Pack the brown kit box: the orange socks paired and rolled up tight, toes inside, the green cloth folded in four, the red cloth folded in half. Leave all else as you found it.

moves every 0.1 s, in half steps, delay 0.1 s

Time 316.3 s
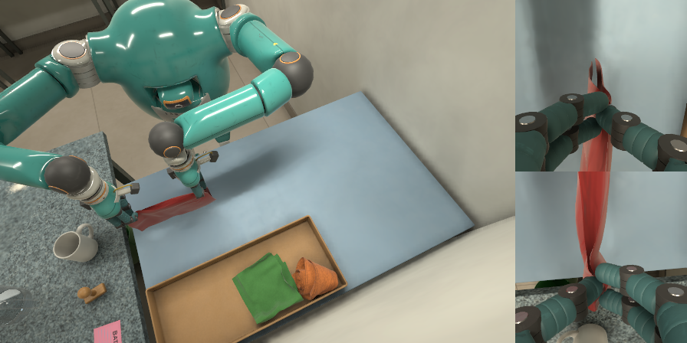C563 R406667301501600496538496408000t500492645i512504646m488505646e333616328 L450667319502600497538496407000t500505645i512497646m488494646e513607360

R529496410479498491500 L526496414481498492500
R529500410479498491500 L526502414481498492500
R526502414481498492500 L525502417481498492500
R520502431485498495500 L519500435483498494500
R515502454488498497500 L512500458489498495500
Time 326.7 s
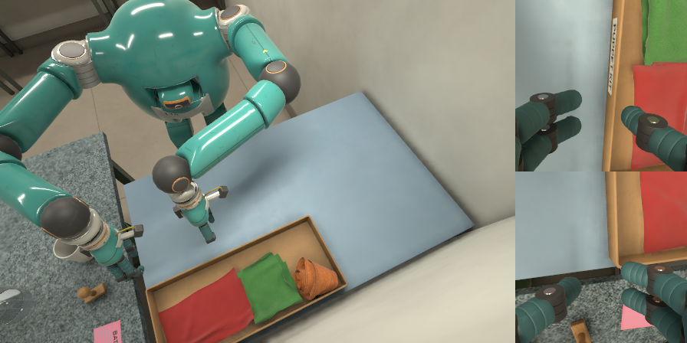C563 R415668272509598481540479411031t500476646i512523646m488523646e346619323 L459667292508598481540480410030t500524645i512477647m488477647e506609357

done
